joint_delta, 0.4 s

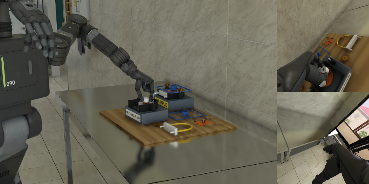R joints 113 42 -66 97 -99 105 -129, 461 -197 452, 0 0 -100, 100 0 0, 96, tips 15 -12 123, 21 106 124, 4 106 125, -13 107 122, -28 104 102. L joints 66 127 -91 130 45 -44 72, 209 570 117, 2 5 -100, -73 -68 -5, 8, tips 15 -31 124, 16 -63 125, 7 -45 63, -10 -42 56, -22 -41 51. Torso joints 360. Camera 1436 -937 616, -63 74 -23, 77 64 -2

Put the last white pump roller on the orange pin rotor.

L517496465506451502530492t502487497i502513496m500500500r500500500l501501501
